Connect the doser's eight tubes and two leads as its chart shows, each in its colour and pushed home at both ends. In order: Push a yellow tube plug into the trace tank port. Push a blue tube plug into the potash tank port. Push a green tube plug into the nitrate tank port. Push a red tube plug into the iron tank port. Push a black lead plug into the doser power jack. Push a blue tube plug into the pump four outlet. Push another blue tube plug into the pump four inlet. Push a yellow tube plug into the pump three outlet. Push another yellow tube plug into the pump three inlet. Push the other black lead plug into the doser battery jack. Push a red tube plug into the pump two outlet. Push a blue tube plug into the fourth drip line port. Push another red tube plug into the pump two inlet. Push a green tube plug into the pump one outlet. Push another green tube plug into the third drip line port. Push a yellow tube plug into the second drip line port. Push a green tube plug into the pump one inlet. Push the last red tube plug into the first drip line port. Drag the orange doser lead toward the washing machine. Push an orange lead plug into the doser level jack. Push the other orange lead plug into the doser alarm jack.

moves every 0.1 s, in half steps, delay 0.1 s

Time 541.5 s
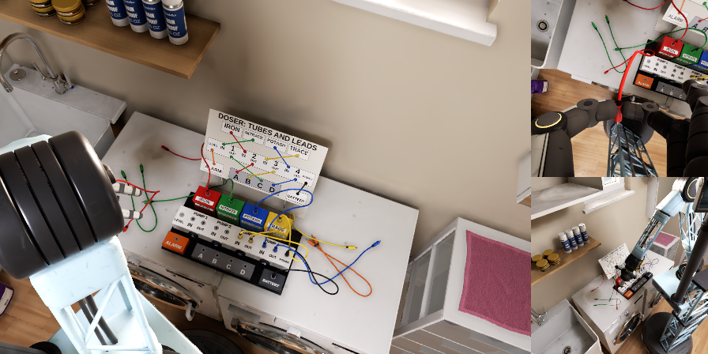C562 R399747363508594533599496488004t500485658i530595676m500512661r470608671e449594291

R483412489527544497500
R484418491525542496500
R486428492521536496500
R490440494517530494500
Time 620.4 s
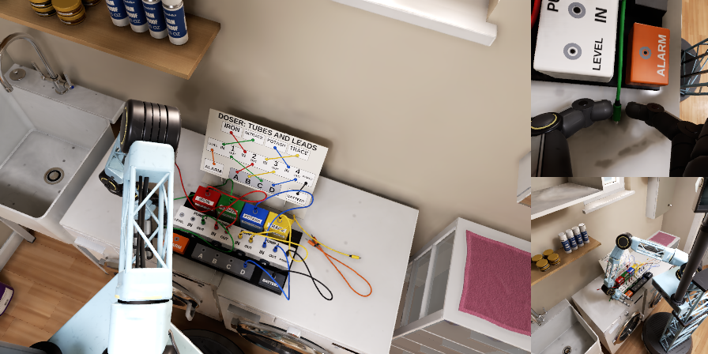C562 R421846383539588472467484407015t500480658i530625657m500518660r470622659e444685376

R500506500
R500502500
hold
Rt500504500m500496500r500502498
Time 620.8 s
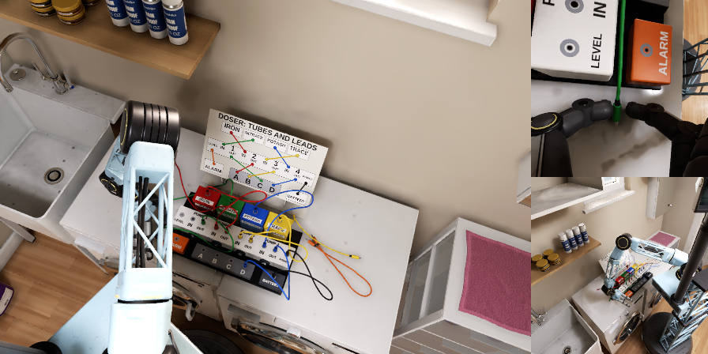C562 R421847383539588472467484407015t500480658i530625657m500518660r470622659e444686376

Rt500505500m500495500
Rt500505500m500495500
Rt500504500m500495500r500503497
Rt500504500m500495500
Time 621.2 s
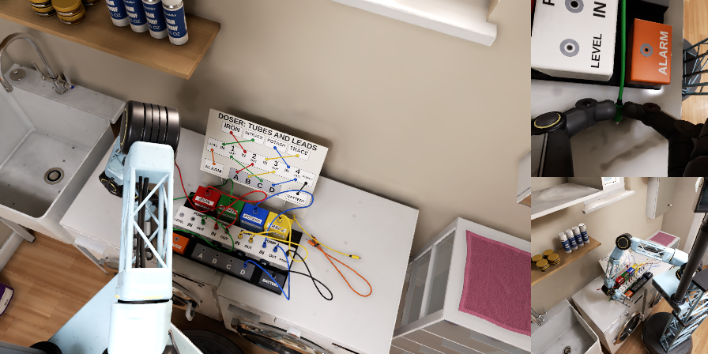C562 R421847383539588472467484407006t500484658i530625657m500513660r470621660e444686376

Rt500499500m500499500
Rt500504496i500497503m500491494r500502498
Rt500510493i500493506m500483488r500499501
Rt500514490i500493506m500477484r500495504
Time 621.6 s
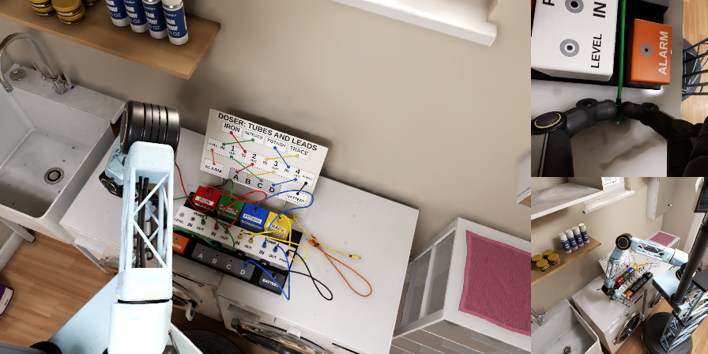C562 R421847383539588472467484407004t500484658i530624658m500512660r470620661e444686376

Ri500492506m500478485r500493505
Rt500516490i500492506m500476484r500492506
Ri500492506r500492505
R500498500i500492505m500477485r500492505
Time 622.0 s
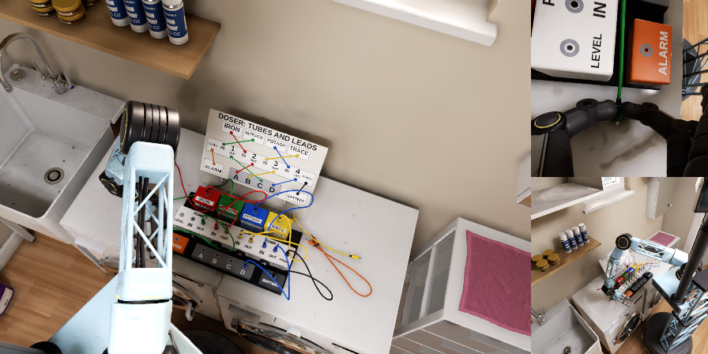C562 R421847383539588472467484407003t500485658i530612667m500511660r470611668e444686376

R500494500i500492505r500493504
R500490500i500492505r500493504
R500488500i500492505m500476484r500493504
R500488500498500499500
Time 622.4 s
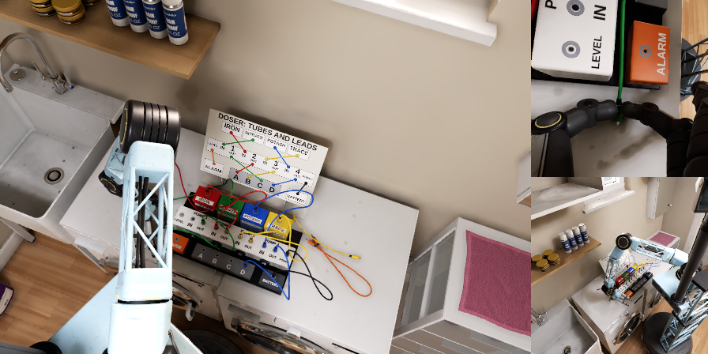C562 R421846383539588472467484407003t500485658i530604672m500512661r470603673e444685376

R501488498
R501488498
R501488498
R500488500
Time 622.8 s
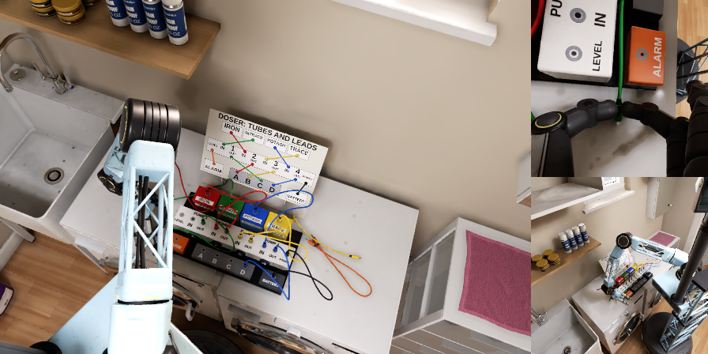C562 R421843383539587471467484407003t500485658i530599675m500512661r470599675e444682376

R500490500
hold
hold
R500498500
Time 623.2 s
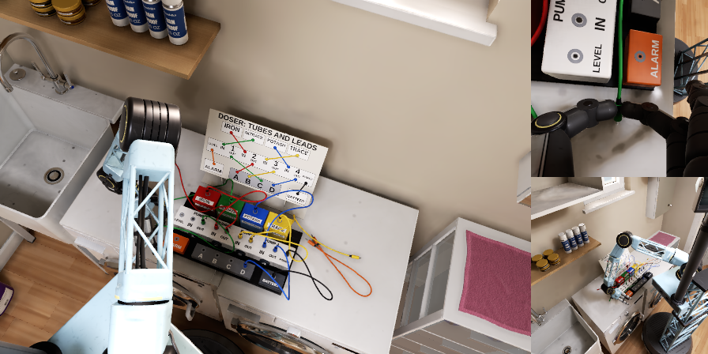C562 R421842383539587471467484407003t500485659i530599675m500511661r470599675e445682375

hold
hold
R501510498
R501518498501500503500
